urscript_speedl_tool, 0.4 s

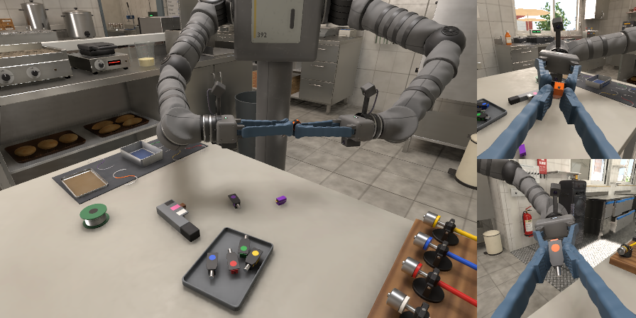R 107 251 625, 100 3 9, 9 -17 -98, 18. L 142 258 627, -99 -1 -11, -11 17 98, 10. Camera 415, 0 47 88, 100 1 0

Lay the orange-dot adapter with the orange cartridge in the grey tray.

speedl(in_tool([-0.008, 0.000, -0.018, 0.00, 0.00, 0.00]), a=5) # right
rq_move(255) # right
speedl(in_tool([0.000, 0.000, 0.000, 0.00, 0.00, 0.00]), a=5) # left
rq_move(254) # left
